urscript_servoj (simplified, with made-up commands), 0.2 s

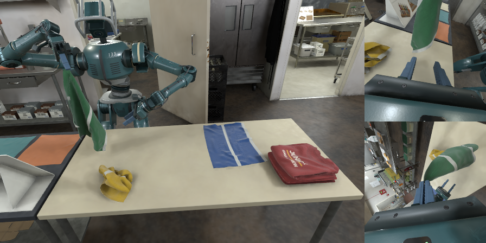R joints 111 36 -69 112 86 -82 -43, 455 -42 1271, 59 40 -70, -58 -40 -71, 2. L joints 55 65 -67 107 126 -51 -68, 431 152 972, 6 -85 -53, -100 -8 1, 45. Torso joints 417. Base. Camera 1353 438 1524, -85 1 -53, 4 100 -5
right: servoj([1.9397, 0.6261, -1.2119, 1.9509, 1.5006, -1.4231, -0.7589])
right: rq_move(250)
left: servoj([0.9621, 1.1364, -1.1768, 1.8597, 2.2045, -0.8893, -1.1816])
left: rq_move(150)
set_torso([0.417])
set_base([0.000, 0.000, 0.0000])

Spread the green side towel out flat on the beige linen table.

right: servoj([1.8984, 0.6572, -1.1782, 1.9403, 1.5476, -1.3771, -0.9033])
right: rq_move(245)
left: servoj([0.9614, 1.1588, -1.1754, 1.8938, 2.1967, -0.8665, -1.1549])
